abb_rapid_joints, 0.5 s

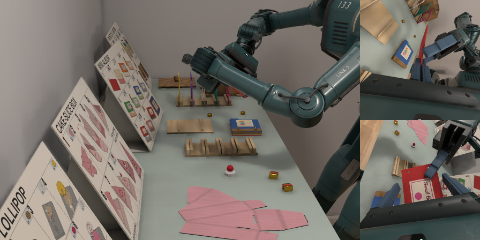R joints 72 46 -82 123 -116 40 -37, 434 -1 175, 34 73 -59, 74 18 64, 110. L joints 50 21 -35 80 -75 96 -9, 457 28 185, -38 -80 -46, -63 -14 76, 2. Torso joints 386. Base. Camera 644 1780 597, -3 -96 -29, -100 3 -2
T_ROB_R: MoveAbsJ [71.9,46.0,-82.4,122.5,-116.5,39.6,-36.8], vmax, fine, tool0;
T_ROB_R: g_MoveTo 109.7;
T_ROB_L: MoveAbsJ [49.6,20.7,-35.4,80.0,-74.9,95.5,-8.5], vmax, fine, tool0;
T_ROB_L: g_MoveTo 2.5;
Set_torso [386.1];
Set_base [0.0,0.0,0.0];

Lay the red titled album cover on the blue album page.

T_ROB_R: MoveAbsJ [71.7,46.0,-82.3,122.5,-116.7,39.5,-36.6], vmax, fine, tool0;
T_ROB_R: g_MoveTo 89.7;
T_ROB_L: g_MoveTo 0.0;
Set_base [-0.2,-0.1,0.0];
